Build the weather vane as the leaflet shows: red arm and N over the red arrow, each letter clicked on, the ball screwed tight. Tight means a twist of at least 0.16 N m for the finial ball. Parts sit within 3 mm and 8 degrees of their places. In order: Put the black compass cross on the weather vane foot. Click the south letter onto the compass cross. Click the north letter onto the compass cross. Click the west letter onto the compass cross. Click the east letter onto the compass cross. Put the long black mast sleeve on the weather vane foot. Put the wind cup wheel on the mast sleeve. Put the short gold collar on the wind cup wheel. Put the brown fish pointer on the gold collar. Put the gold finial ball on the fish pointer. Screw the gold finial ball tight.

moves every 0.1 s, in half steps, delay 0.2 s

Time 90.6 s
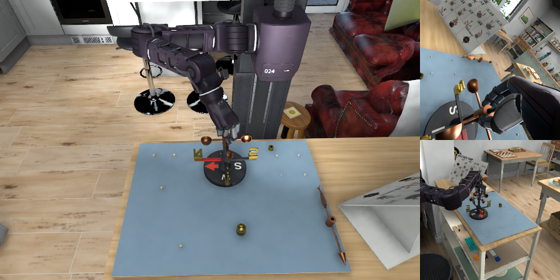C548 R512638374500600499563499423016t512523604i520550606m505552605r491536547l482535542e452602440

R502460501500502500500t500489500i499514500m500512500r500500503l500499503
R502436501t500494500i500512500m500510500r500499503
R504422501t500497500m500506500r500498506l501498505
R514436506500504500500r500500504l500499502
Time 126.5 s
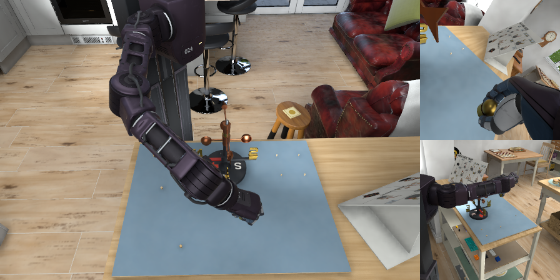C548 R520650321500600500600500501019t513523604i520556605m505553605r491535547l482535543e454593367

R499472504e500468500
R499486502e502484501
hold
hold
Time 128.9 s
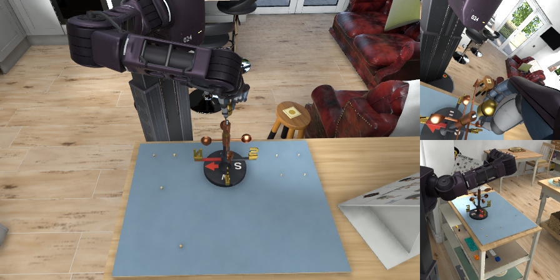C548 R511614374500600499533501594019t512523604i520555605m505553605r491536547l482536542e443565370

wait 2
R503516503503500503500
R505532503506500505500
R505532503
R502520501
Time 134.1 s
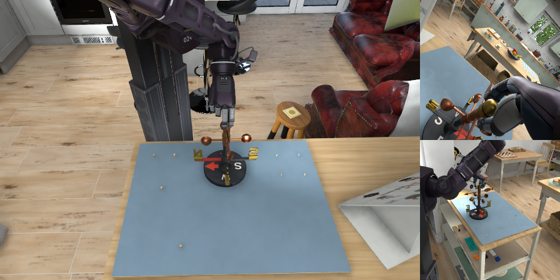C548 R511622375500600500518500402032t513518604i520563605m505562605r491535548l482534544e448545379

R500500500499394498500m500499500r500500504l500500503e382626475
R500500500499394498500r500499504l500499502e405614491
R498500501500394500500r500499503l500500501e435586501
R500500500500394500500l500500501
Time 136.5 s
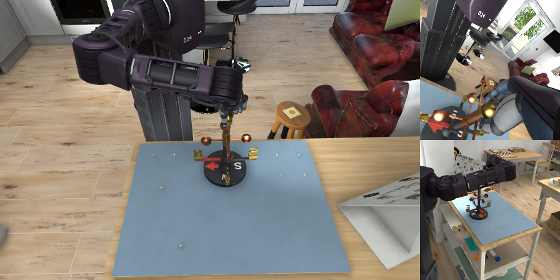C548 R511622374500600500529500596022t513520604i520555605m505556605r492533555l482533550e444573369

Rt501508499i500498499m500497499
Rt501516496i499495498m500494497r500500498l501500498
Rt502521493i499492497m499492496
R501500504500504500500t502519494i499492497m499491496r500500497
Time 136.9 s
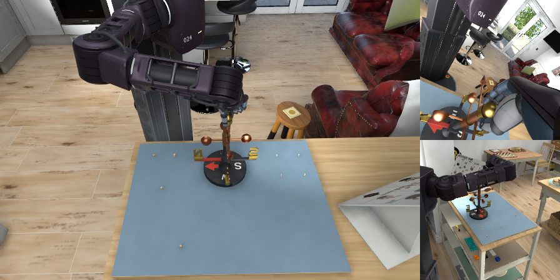C548 R511622374500600500529500596020t513522604i520554605m506555605r492533554l482533549e444573369

R501500504498542501500t502519494i499491497m499490496l501500498
R501498504498586501500r500500498e428502509
R499498504500610500500t501519494r500500498l500500498
R499500502499614498500r500500498l500500498
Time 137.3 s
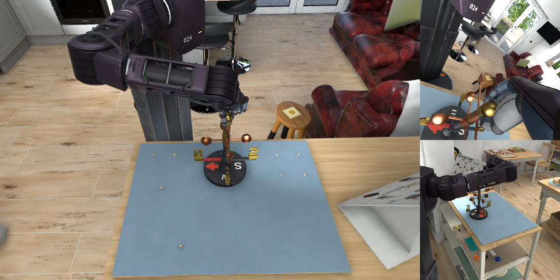C548 R511622374499600499563501577019t513522604i520553605m505554605r492533552l483533547e437573369

R499500502499612498500e429500521
R499498504499608498500r500500498l500501498
R499498504502602499500
R499500502502598499500
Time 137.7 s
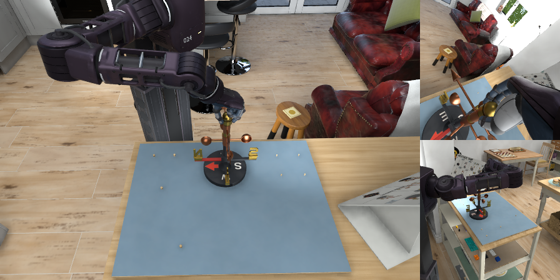C548 R511622375499600499598501520018t512523604i520553605m504555605r492533550l482533545e423573373

R499500502500600500500m500489496r500501499l500501499
R499498504498604501500
R499498504498610501500
R499500504498616501500
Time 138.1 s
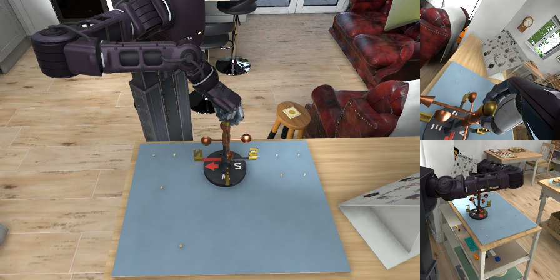C548 R511622375500600501588500452018t511524604i520553605m504556605r492534548l482535543e424571373

R500500506499616502500t504517495i498490497m501487495r500501499e615416501
R500500506499616502500e634372531
R497498505499618502500e643366557
R497498505499618502500e635390572
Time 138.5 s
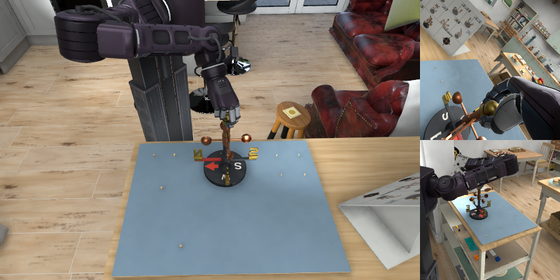C548 R511623374501600501515501401018t512524604i521554605m506556605r492535547l482535543e446555374

R497498505499608502500e617424569
R497498505499570502500r499501499
R498498507499528502500
hold
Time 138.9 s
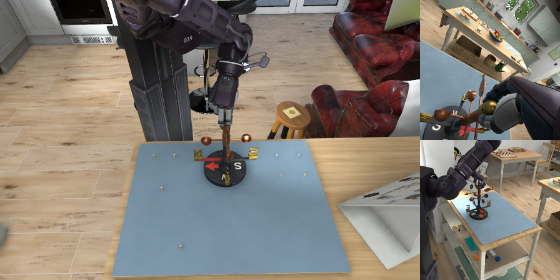C548 R511622374501600500457500410018t514524604i521554605m506556605r492535547l482535543e467539386

hold
R500498506t500516495m499489496
R500498506501498502500t500508498i499495499m499495498
R500500506501488502500t500499500i500501500m500501500
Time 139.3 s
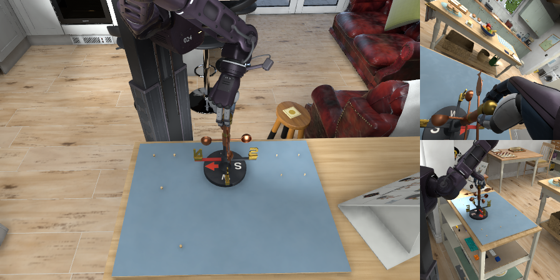C548 R511622374501600500455500411018t515524604i521554605m506555605r491536547l482535543e468539386

R499500504501450502500t500498500i500502500m500502500
R499500504501410502500t500495500i500504500m501504500e423516473
R497498503500386500500t499494500i500505500m500505500r500500501l500500501e390534462
R499498502500382500500t498496500i499505499r500499503l501498503e371560453
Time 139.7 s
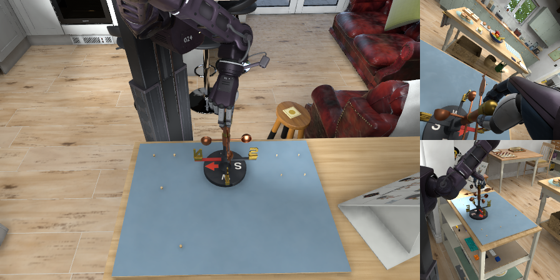C548 R511623375500600501496501400026t515521604i521558606m506559606r491536547l482535543e461540383

R499500504500384500500r500498506l500498504e362594452
R501500504498384499500i499501500m499500499l500499502e363624462
R500500500498388499500r500500503l500500501e379626478
R499500498500394500500r500500502l501500501e412604493
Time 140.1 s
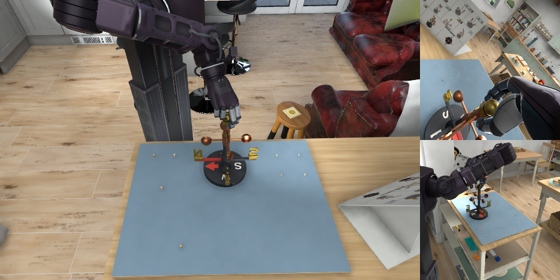C548 R511623375500600500571500429032t513518604i520562605m506562605r491534552l481533546e434557375

R500500500500396500500e444576500
R502500501499398498500r500500502e471554500
R502500499499398498500l500500501
R502500499502398499500r500500502l500500501e518524490
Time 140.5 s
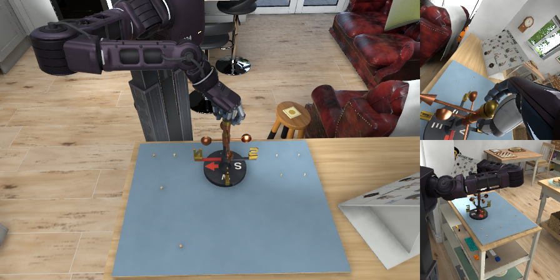C548 R511623375500600499600500494031t513518604i520561605m505561605r491534554l482533548e422573374

R502498501502396499500l500500501
R502500501500392500500l500500501
R502498501500386500500l500500501
R503500503500384500500e587492482
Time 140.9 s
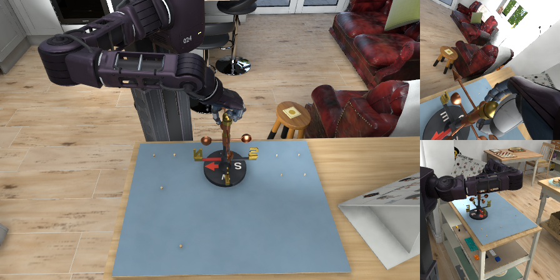C548 R511623374500600500583500555031t513518604i520561605m505561605r491534556l482533549e428576371

R501500504500396500500l501500501e584480489
R501498504500436500500
hold
hold
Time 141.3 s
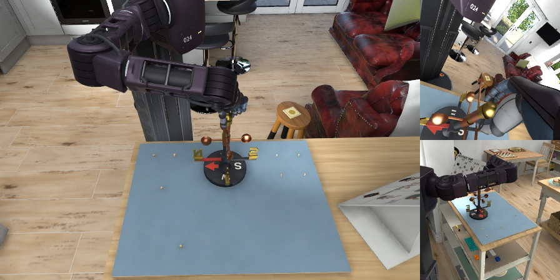C548 R511623375501600501529499596031t513518604i520561605m505561605r491534556l482533550e443573369

hold
hold
hold
hold
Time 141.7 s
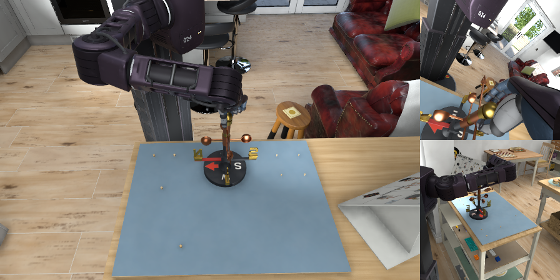C548 R511622375500600500529500596031t513518604i520561605m505561605r491534556l482533550e444573369

R502500501
hold
hold
hold
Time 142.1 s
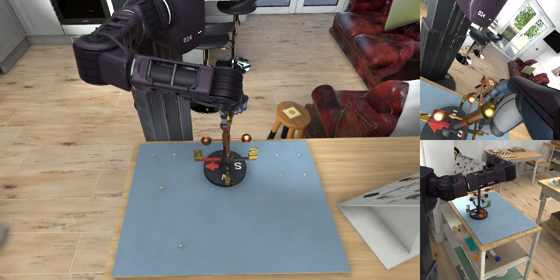C548 R511623374500600500529500596031t513518604i520561605m505561605r491534556l482533550e444573368

Rt500505500i500495500m500496500
hold
Ri500495500m500496500
Rt499499500i500495500m500496501
Ri500495500m500496501
Ri500495500m500496500
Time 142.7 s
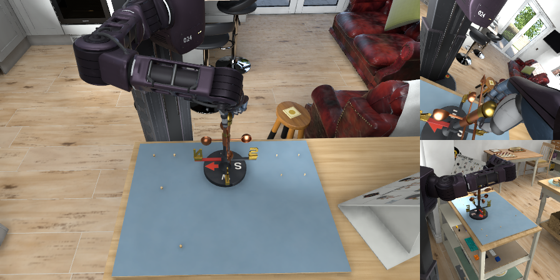C548 R511623374500600500529500596024t513520605i520556605m505557605r491534556l482533550e444573368

Ri500500499m500494500
Ri500501500m500494500
Rt500503499i500497499m500499499
Rt501511498i499493499m500496497r500500498l500500499
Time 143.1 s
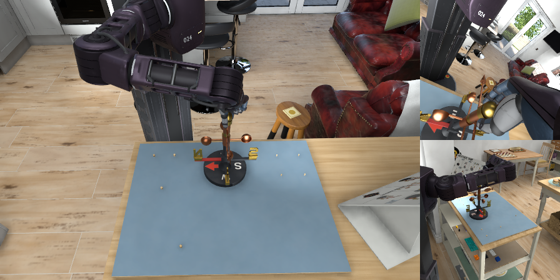C548 R511623375500600500529500596023t513518605i520554605m505553607r491534556l482533550e444573368

Rt501518495i498490497m500493495l500500498
Rt501515497i499492498m500493497r500500497
R501498502498514501500t501513497i499492498l501500498
R501498502498554501500r500500498l501501498e454496506
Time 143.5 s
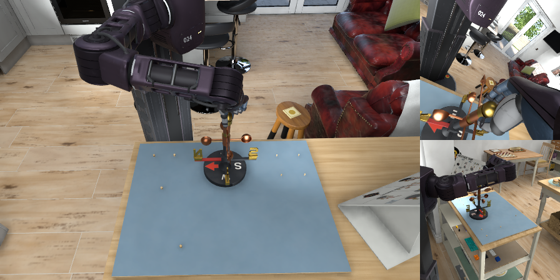C548 R511623374500600500530500595019t513521604i520553605m506553605r491534554l482533548e444573368

R499500502500594500500r500500498
R499500502500614500500t501514496i498492497m499492496r500500498l500500498
R499500502500616500500t502516496i498491497m499491496r500500498l500500498e420502520
R499500502499610498500t503518495i498490497m499489496r500500498
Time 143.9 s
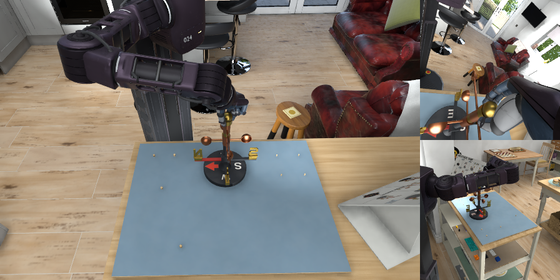C548 R511623374499600500581501558019t511521604i520552605m505554605r492534551l482533546e432574370

R499498502499606498500r500500498l500500498
R499498502499600498500r500501498l500501498e471510509
R499500502499598498500i498489496m500489495e492512502
R499500504500602500500
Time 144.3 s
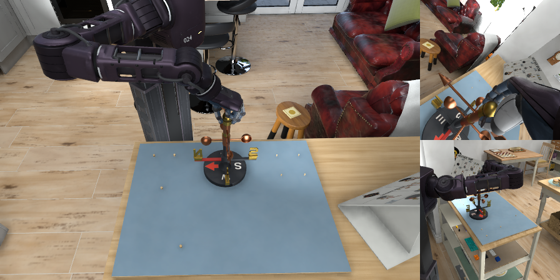C548 R511623374499600500600501497018t512522604i520552606m505554606r492534549l482534544e422574373

R499500504500610500500
R499500504500618500500t504517495r500501499l500501500
R500500506500616500500e600434493
R500500508501618502500e626376516
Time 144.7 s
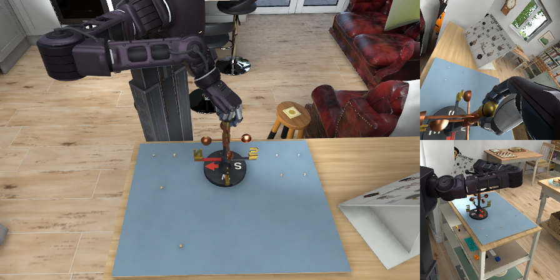C548 R511623374500600501571501430018t511522604i521552605m506554605r492535548l482535543e429572371

R500498506499618502500e641352545
R497498505497620503500e642372564
R498498507497620503500e635402574
R498498507497594503500e598438560
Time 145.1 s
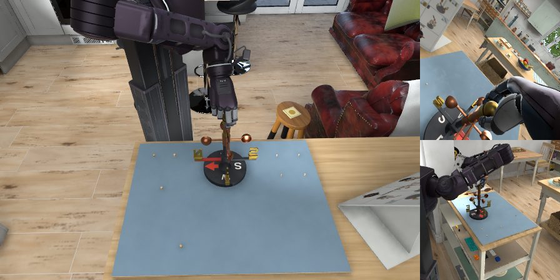C548 R511623374501600501496501400018t512523604i521552605m506554605r492535548l482535543e456547378

R500496506499550502500
hold
hold
R500498506500496500500t503512496i498492497m499491496r500501499
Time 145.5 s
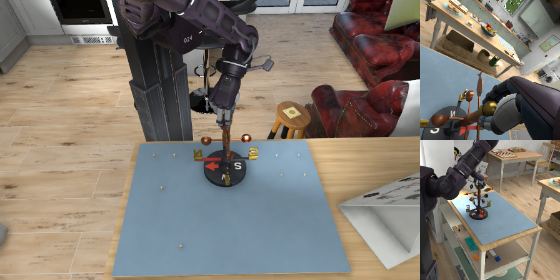C548 R511623374500600500455500411018t513523604i521552605m506554605r492535548l482535543e468539386

R500498506500486500500t501504499i499497499m500497499
R500498506500450500500t499499500i500501500m500501500r500499500
R500498506498410501500t499497500i500503500m500503500r500499501e427514474
R500498506498388501500t499495500i500504500m500505500e394534461
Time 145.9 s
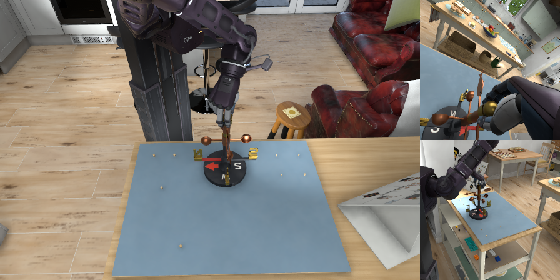C548 R511623374500600500468500405020t513522604i521554606m505555605r492536547l482535543e465539385

R499500504500382500500t499494500i500508499m500506499r500499502l500498502e374558456
R501500504500384500500t500497500i499507499m500505499r500499505l500499502e361594454
R501500504500384500500t500499500i499504500m500502500l500498504e361622460
R501500502500388500500t500501500i499500500e380626476
